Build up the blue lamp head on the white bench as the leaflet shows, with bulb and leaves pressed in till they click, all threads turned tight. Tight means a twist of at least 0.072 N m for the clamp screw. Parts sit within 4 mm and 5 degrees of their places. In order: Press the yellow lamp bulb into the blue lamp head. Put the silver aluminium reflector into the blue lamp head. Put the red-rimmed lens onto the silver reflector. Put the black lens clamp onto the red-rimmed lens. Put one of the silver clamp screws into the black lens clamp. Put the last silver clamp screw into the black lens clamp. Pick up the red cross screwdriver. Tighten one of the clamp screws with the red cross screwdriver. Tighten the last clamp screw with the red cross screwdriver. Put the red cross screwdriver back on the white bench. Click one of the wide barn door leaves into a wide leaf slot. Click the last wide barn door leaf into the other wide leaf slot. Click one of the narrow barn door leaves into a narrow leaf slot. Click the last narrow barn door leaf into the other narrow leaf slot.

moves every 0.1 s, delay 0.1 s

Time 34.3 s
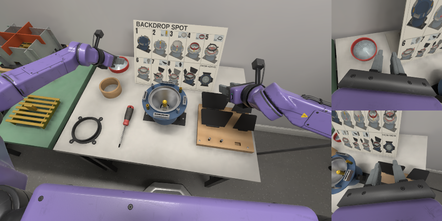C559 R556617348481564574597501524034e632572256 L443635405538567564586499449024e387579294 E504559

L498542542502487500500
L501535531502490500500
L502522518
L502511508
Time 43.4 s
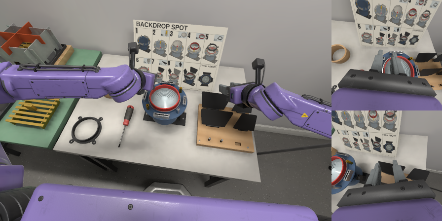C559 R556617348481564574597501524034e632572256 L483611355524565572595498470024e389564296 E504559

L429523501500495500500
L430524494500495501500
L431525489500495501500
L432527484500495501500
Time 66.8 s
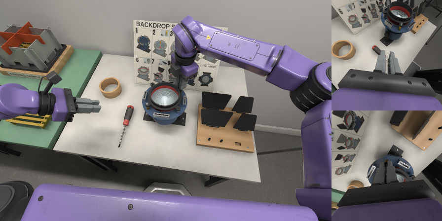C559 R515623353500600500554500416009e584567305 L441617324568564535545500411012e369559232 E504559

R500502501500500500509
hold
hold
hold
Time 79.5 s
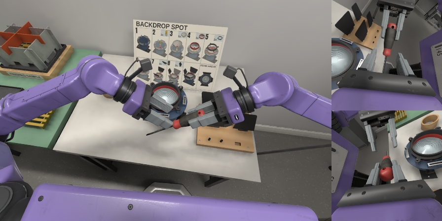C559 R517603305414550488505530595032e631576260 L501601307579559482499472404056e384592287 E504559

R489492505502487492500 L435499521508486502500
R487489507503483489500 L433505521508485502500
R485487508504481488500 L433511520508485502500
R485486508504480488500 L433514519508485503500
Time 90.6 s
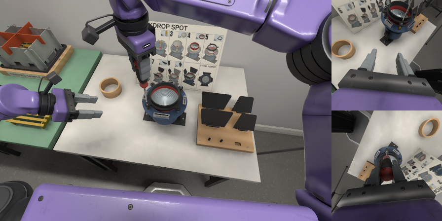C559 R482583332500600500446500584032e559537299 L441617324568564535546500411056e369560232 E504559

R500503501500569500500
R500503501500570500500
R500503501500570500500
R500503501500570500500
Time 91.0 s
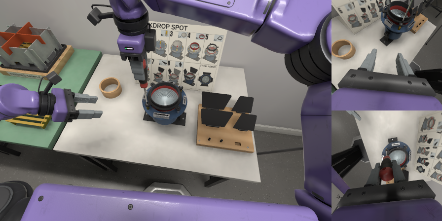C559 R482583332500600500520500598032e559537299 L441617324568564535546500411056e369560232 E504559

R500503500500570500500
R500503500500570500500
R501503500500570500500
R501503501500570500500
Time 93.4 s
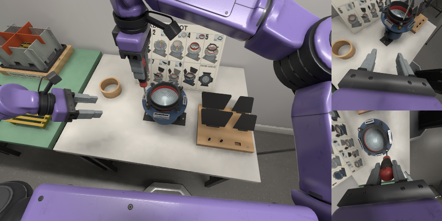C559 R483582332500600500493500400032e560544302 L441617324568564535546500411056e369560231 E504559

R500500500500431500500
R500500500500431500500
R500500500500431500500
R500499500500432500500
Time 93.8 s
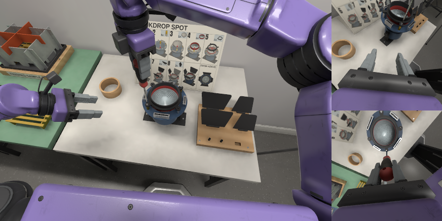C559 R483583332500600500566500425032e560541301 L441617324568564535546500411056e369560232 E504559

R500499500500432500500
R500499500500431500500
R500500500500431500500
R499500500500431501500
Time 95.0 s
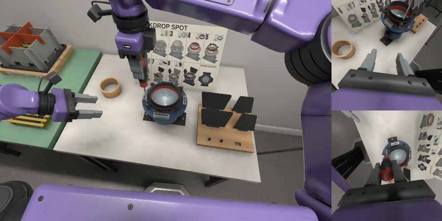C559 R482582332500600500507500600032e559537299 L441617324568564535546500411056e369560231 E504559

R501500499500431500500
R500501499500435500500
R500503499500453500500
R500506500
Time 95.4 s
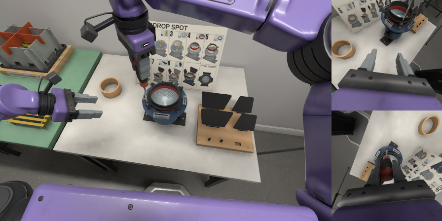C559 R482583331500600500436500577032e559536298 L441617324568564535546500411056e369560231 E504559

hold
R500504500500498500500
hold
hold
R500503501500522500500
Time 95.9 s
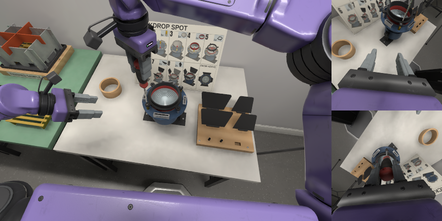C559 R482584332500600500426500567032e559537299 L441617324568564535546500411056e369560232 E504559

R500503501500544500500
R500503501500562500500
R500503501500568500500
R500503501500569500500
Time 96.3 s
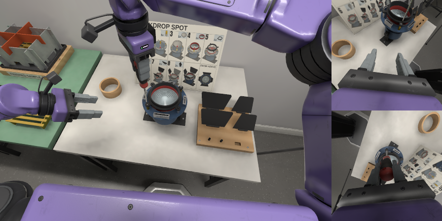C559 R482584332500600500454500589032e559537299 L441617324568564535546500411056e369560232 E504559

R500503501500570500500
R500503501500570500500
R500503501500570500500
R500503501500570500500
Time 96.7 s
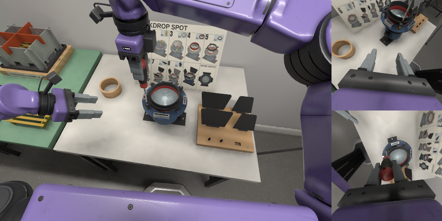C559 R482584332500600500530500595032e559538299 L441617324568564535546500411056e369560232 E504559

R501503500500570500500
R501503500500570500500
R501503500500570500500
R500503501499570500500
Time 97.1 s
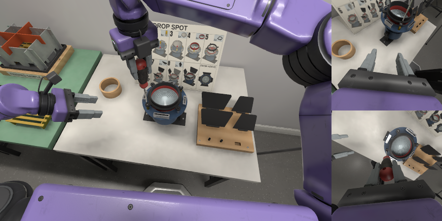C559 R482584332500600500589500546032e560539300 L441617324568564535546500411056e369560232 E504559

R500503501499570500500
R500503500499570500500
R501503500500570500500
R501503500500570500500e502510505
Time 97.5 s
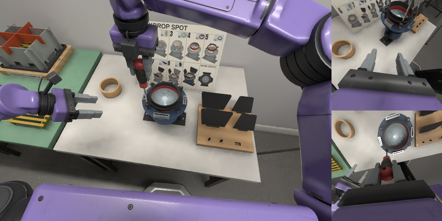C559 R482584332500600500595500470032e559540301 L441617324568564535546500411056e369560232 E504559

R501503500500570500500
R500503500500570500500
R500503500500570500500
R500503500500570500500
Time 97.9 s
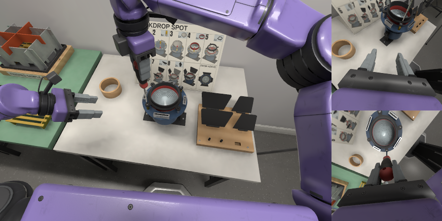C559 R483584332500600500546500411032e560543302 L441617324568564535546500411056e369560232 E504559

R500503500500570500500
R500503500500570500500
R500502500500567500500
R501499500500549500500
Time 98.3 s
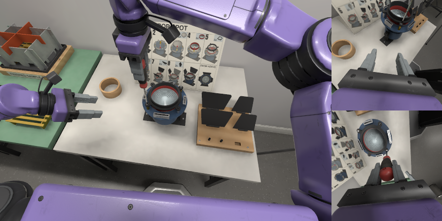C559 R483584332500600500470500405032e560545303 L441617324568564535546500411056e369560232 E504559

R501496501500524501500
R501495501500489501500
R501495500500460500500
R500498500500441500500
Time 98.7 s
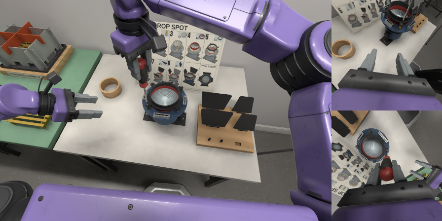C559 R483583332500600500438500422032e560546303 L441617324568564535546500411056e369560231 E504559

R500499500500434500500
R500500500500432500500
R500499500500431500500
R500500500500431500500
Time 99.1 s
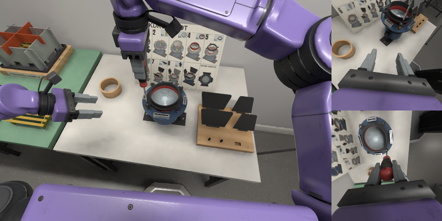C559 R483583332500600500503500400032e560543302 L441617324568564535546500411056e369560231 E504559

R500499500501431500500
R500500500501431500500
R500500500500431500500
R500499500500431500500
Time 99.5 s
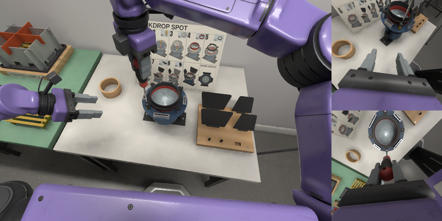C559 R483583332500600500573500431032e560541301 L441617324568564535546500411056e369560232 E504559

R500499500500432500500
R500500500500432500500
R500500500500431500500
R499500500500431500500
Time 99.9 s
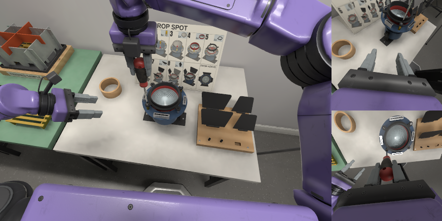C559 R483583332500600500600500502032e559539300 L441617324568564535546500411056e369560231 E504559

R499499500500431500500
R500499499500431500500
R500499499500431500500
R501500499500431500500
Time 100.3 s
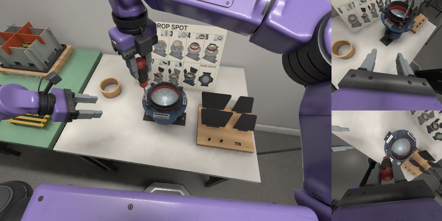C559 R482583332500600500569500573032e559538299 L441617324568564535546500411056e369560231 E504559

R500500500500431500500
R500500500500431500500
R500500500500431500500
R500500499499431500500
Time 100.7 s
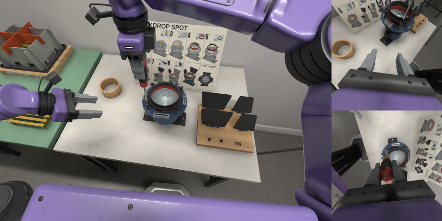C559 R482583332500600500497500600032e559537299 L441617324568564535546500411056e369560231 E504559

R501501499499435500500
R501503499500453500500
R501506500500474500500
hold
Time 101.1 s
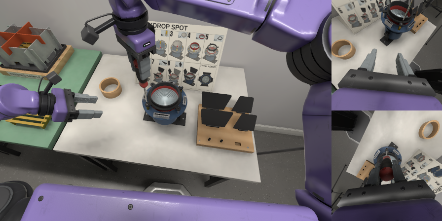C559 R482583331500600500431500573032e559536298 L441617324568564535546500411056e369560231 E504559

R500504500
hold
hold
R500503500500522500500
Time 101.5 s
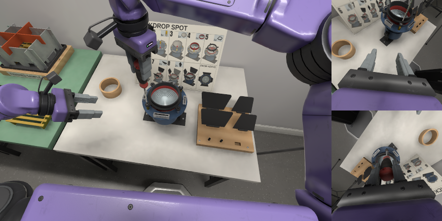C559 R482584332500600500425500567032e559537299 L441617324568564535546500411056e369560232 E504559

R500503501500544500500
R500503501500562500500
R500503501500568500500
R500503501500570500500
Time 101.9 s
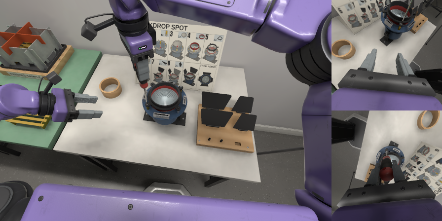C559 R482584332500600500463500593032e559537299 L441617324568564535546500411056e369560232 E504559

R500503501500570500500
R501503501500570500500
R500503501500570500500
R500503501500570500500
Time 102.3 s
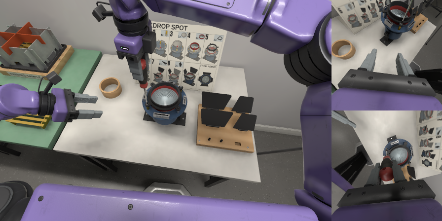C559 R482584332500600500539500592032e559538299 L441617324568564535546500411056e369560232 E504559

R500503500500570500500
R501503500500570500500
R501503500500570500500
R501503501499570500500
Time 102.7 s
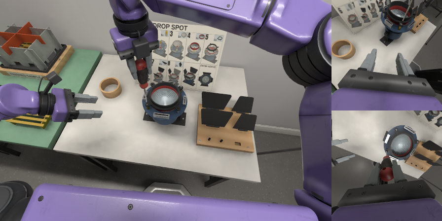C559 R482584332500600500593500537032e560539300 L441617324568564535546500411056e369560232 E504559

R500503501499570500500
R500503500499570500500
R500503500500570500500e501510505
R500503500500570500500
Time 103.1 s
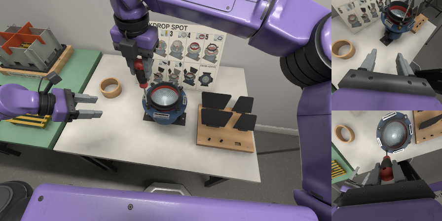C559 R482584332500600500592500461032e560540301 L441617324568564535546500411056e369560232 E504559

R500503500500570500500
R501503500499570500500
R501503500500570500500
R500503500500570500500
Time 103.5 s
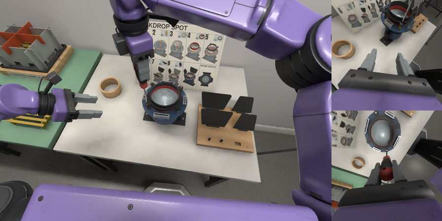C559 R483584332500600500538500407032e560543302 L441617324568564535546500411056e369560232 E504559

R500503500500570500500
R500503500500571500500
R500502500500567500500
R500499500500549500500
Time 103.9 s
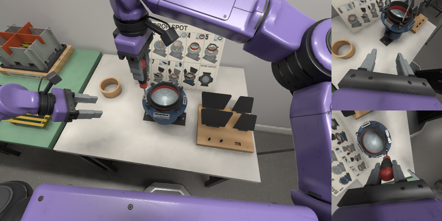C559 R483584332500600500461500408032e560545303 L441617324568564535546500411056e369560232 E504559

R500496500500524500500
R501495500500489500500
R501495500500460500500
R501498500500441500500
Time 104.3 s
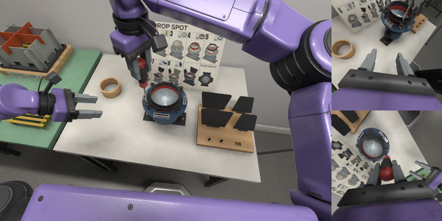C559 R483583331500600500442500418032e560546303 L441617324568564535546500411056e369560231 E504559

R500499500500434500500
R500500501500432500500
R500500501500431500500
R500500500500431500500
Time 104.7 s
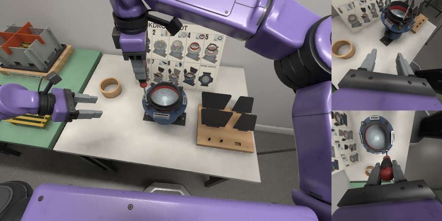C559 R483583332500600500512500401032e560543302 L441617324568564535546500411056e369560231 E504559

R500499500500431500500
R500499500500431500500
R500500500500431500500
R500499500500431500500
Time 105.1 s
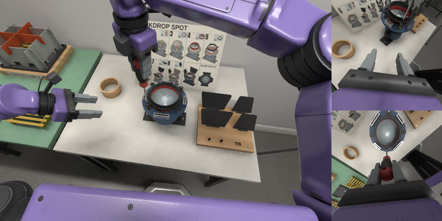C559 R483583332500600500579500439032e559541301 L441617324568564535546500411056e369560231 E504559

R500500500500431500500
R500500500500431500500
R500500500500432500500
R500499499500432501500
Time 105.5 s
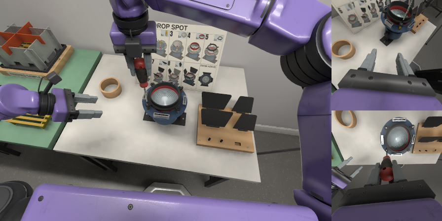C559 R482583332500600500599500513032e559539300 L441617324568564535546500411056e369560231 E504559

R500499500500431500500
R500499499500431500500
R500500500500431500500
R500500499500431500500
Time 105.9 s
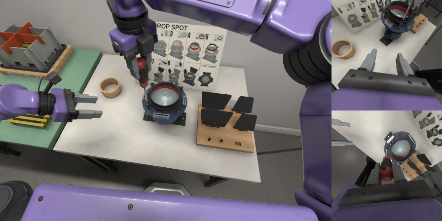C559 R482583332500600500561500579032e559538299 L441617324568564535546500411056e369560231 E504559

R500500499500431500500
R500500499500431500500
R500500500500431500500
R500500500500431500500
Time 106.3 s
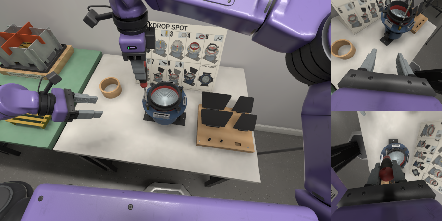C559 R482583331500600500487500599032e559537299 L441617324568564535546500411056e369560231 E504559

R500500500500435500500
R500503499500453500500
R501506499
hold
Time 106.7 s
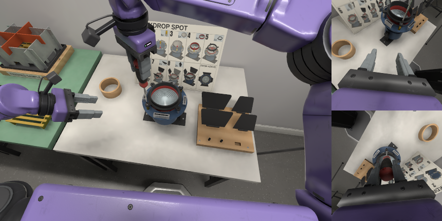C559 R482583331500600500429500570032e559536298 L441617324568564535546500411056e369560231 E504559

R500504500500497500500
hold
R500503501
hold
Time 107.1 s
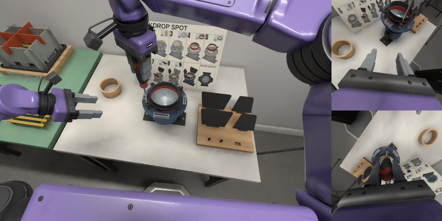C559 R482584331500600500425500566032e559537299 L441617324568564535546500411056e369560232 E504559

hold
R500503501500523500500
R500503501500545500500
R500503501500562500500
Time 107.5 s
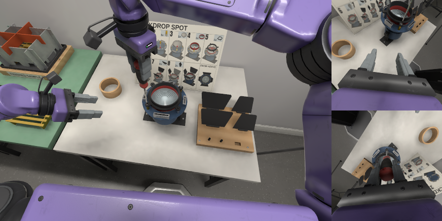C559 R482584332500600500433500574032e559537299 L441617324568564535546500411056e369560232 E504559

R500503501500568500500
R500503501500569500500
R501503501500570500500
R500503501500570500500
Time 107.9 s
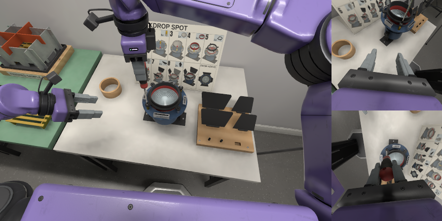C559 R482584332500600500501500600032e559537299 L441617324568564535546500411056e369560232 E504559

R500503501500570500500
R500503500500570500500
R500503500500570500500
R501503500500570500500
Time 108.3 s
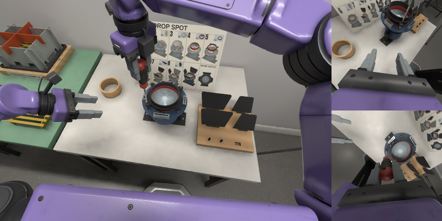C559 R482584332500600500571500570032e559538300 L441617324568564535546500411056e369560232 E504559

R501503501499570500500
R501503501499570500500
R500503501499570500500
R500503500500570500500
